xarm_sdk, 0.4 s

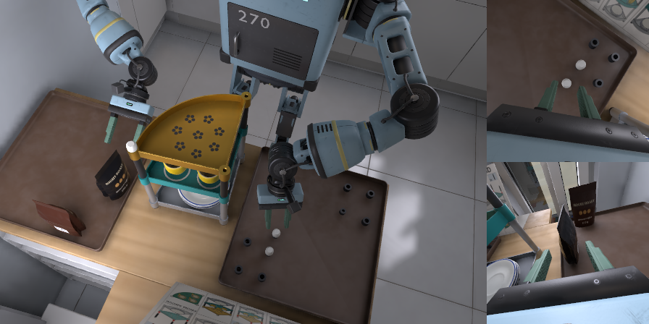R 505 -272 999, 90 8 -42, 9 -100 1, 66. L 538 206 944, 38 19 -90, 43 -90 -1, 38. Base. Camera 912 201 1931, -46 -13 -88, -37 93 5
right.set_servo_cartesian([505.4, -272.0, 999.4, 178.9, -65.0, 6.1])
right.set_gripper_position(512)
left.set_servo_cartesian([538.5, 205.9, 944.3, -179.4, -25.4, 25.0])
left.set_gripper_position(296)
base.move(0.0, 0.0, 0.0)

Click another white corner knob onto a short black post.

right.set_servo_cartesian([505.4, -272.1, 999.4, 178.9, -65.0, 6.1])
left.set_servo_cartesian([544.0, 211.0, 919.9, -179.3, -25.4, 25.0])
base.move(-0.1, -0.1, 0.0)
